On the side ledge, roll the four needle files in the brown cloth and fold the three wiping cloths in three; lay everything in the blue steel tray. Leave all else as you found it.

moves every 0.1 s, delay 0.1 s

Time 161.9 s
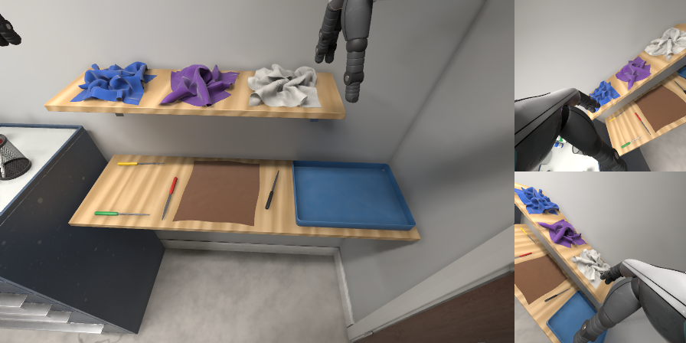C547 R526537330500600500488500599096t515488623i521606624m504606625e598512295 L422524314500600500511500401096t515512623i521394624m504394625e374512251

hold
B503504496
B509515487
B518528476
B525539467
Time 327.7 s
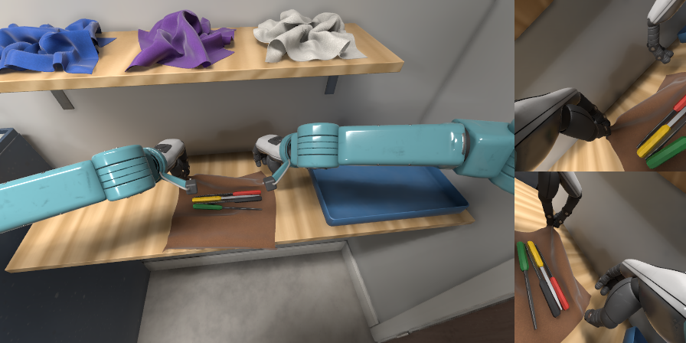C547 R504606348494599514450484585041t515519624i522575626m504574626e590551303 L454603343499597524501524403000t516460625i522448626m504453624e389562272

R498503505498483499500t501501500
R498503505497483499500i500499500
R497502505497483499500
R496503505497482498500
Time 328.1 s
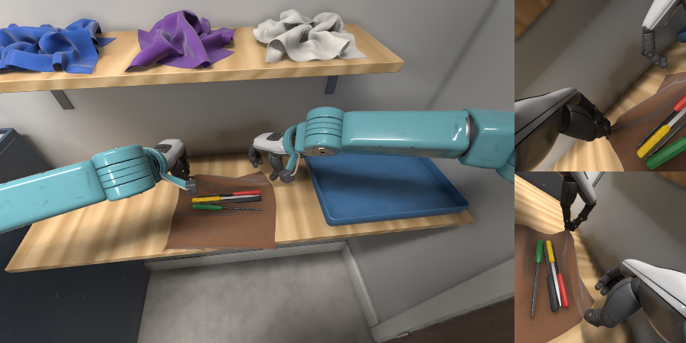C547 R503607349493599510432488573040t515519624i521574626m504574626e590548303 L454603343499597524501524403000t516460625i522448626m504453624e389562272

R497503505498482498500
R496502505498483499500
R496503504499483499500e489497505
R495503504500483498500
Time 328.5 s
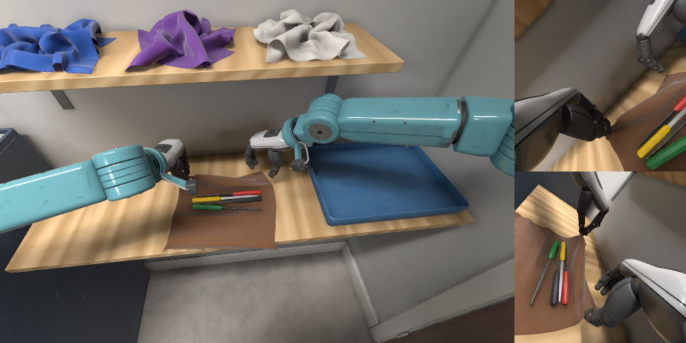C547 R501608351493600504414492551039t515519624i521573626m504574626e587545304 L454603343499597524501524403000t516460625i522448626m504453624e389562272

R493502505500482498500
R493503504499482498500
R493503504499482498500
R492503504500482498500
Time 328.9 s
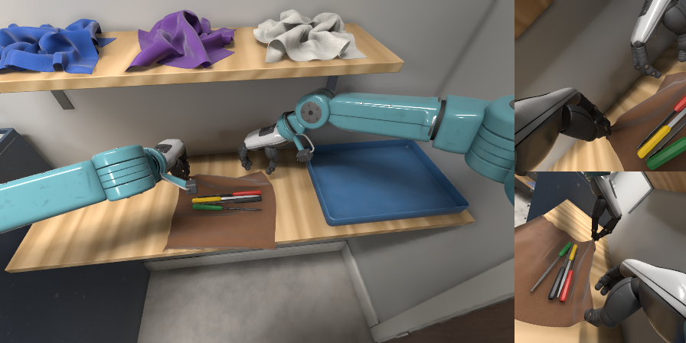C547 R498610353495600502404495527039t515519624i521573626m504574626e582547306 L454604343499597524501524403000t516460625i522448626m504453624e389562272

R492503504500483498500
R493504503500483498500
R494504503500482498500
R495504502500482498500
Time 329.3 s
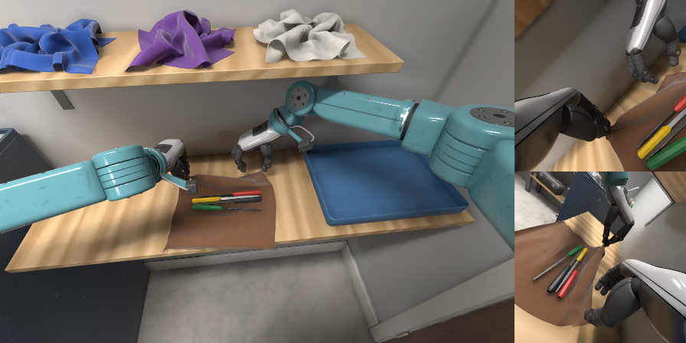C547 R495611355498600500400498502039t515519624i521573626m504574626e572552308 L454604343499597524501524403000t516460625i522448626m504453624e389562272

R496504502500483498500
R497505501500487498500
R499506500500492499500
R500508500500496499500
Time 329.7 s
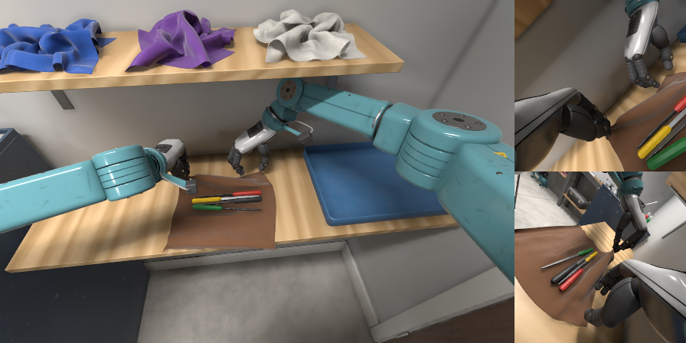C547 R494613355500600500402500480039t515519624i521573626m504574626e561554309 L454604343499597524501524403000t516460625i522448626m504453624e389562272

R500509500
R500511500
R500511500
R500510500
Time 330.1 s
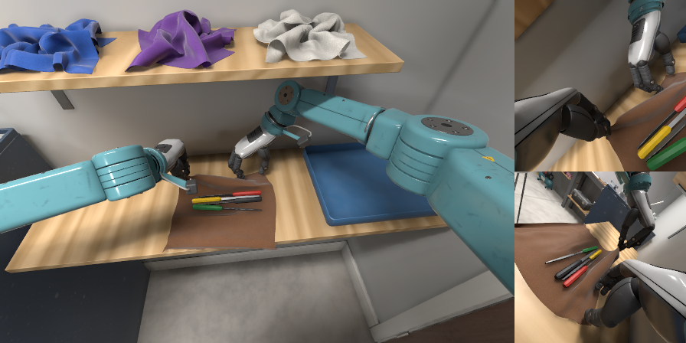C547 R494617355500600500402500478039t515519624i521573626m504574626e559556308 L454604343499597524501524403000t516460625i522448626m504453624e389562272

R500507501
hold
R501502500
hold
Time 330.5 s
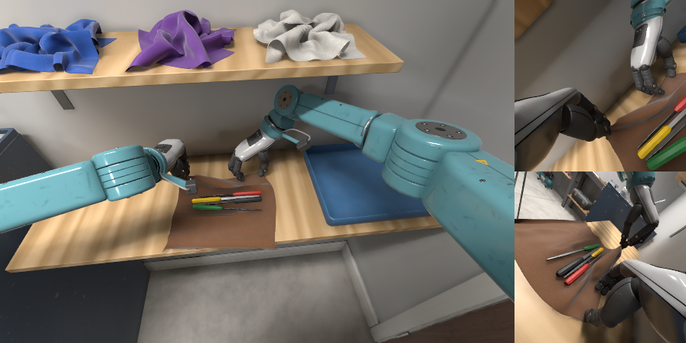C547 R494619355500600500402500478039t515519624i521573626m504574625e557557308 L454603343499597524501524403000t516460625i522448626m504453624e389562272

hold
Rt500502500i500498500m500498500
Rt500505500i500494500m500495500
hold
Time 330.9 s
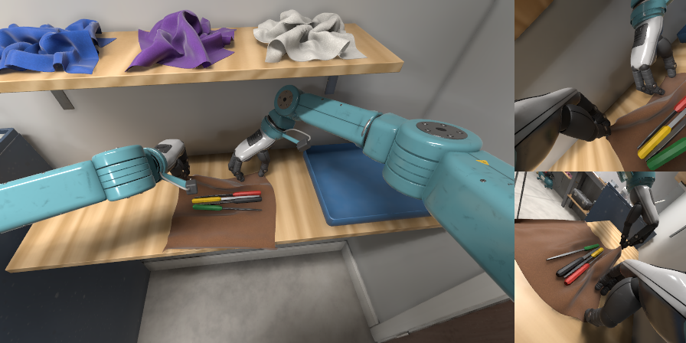C547 R494619355500600500402500478038t515520624i521573626m504573625e558557308 L454604343499597524501524403000t516460625i522448626m504453624e389562272

Rt500505500i500494500m500495500
Rt500504500i500494500m500495500
Rt500504500i500494500m500495500
Rt500504500i500493500m500495500
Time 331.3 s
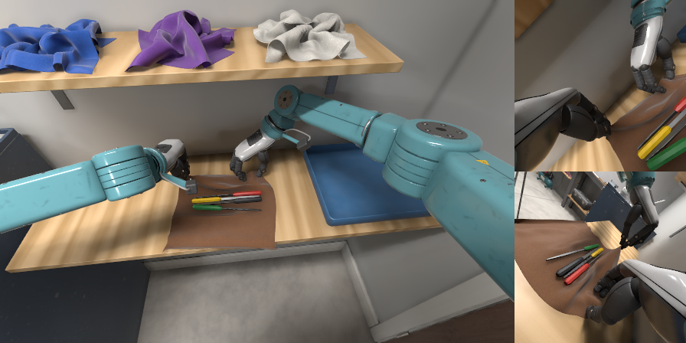C547 R494619355500600500402500478026t515525624i521567626m504566625e558557308 L454604343499597524501524403000t516460625i522448626m504453624e389562272

Rt500504500i500493499m500495500
Rt500505500i500492499m500495500
Ri500492499m500495500
Rt499505500m500495500
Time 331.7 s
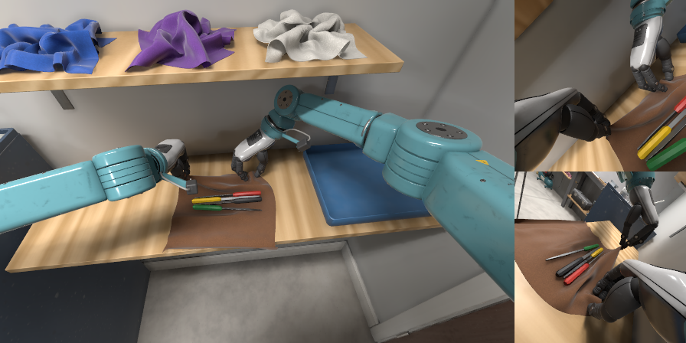C547 R494619355500600500402500478016t516530624i522562626m504560625e558557308 L454604343500597524501524403000t516460625i522448626m504453624e389563272

Rt499505500i499498499m500495500
Rt500505500m500495500
Rt500505500m500495500
Rt500505500m500494500
